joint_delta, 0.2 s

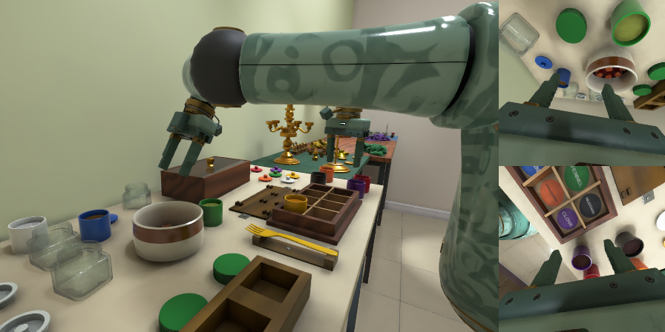R joints 108 34 -94 115 130 -106 28, 430 -109 121, 0 0 -100, 100 -4 0, 72. L joints 102 31 -91 68 123 -141 2, 606 327 132, -3 50 -87, -100 -6 0, 72. Torso joints 273. Base. Camera 104 594 265, 69 -69 -22, -70 -71 3

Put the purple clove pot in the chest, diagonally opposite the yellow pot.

R482577478553457523545500 L441560589517342566297500 B500500500
